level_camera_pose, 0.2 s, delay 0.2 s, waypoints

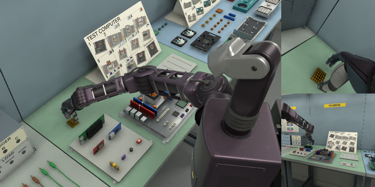R -297 1002 830, 0 100 0, -75 0 66, 54, tips 13 6 104, 20 72 105, 5 73 105, -8 34 56, -18 33 50. Base. Camera 1043, 0 72 70, 100 0 0
R426751457500600500425500566054t500500500i500500500m500500500r500500500l500500500 B500500500

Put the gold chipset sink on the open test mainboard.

R426758457500600500425500566054
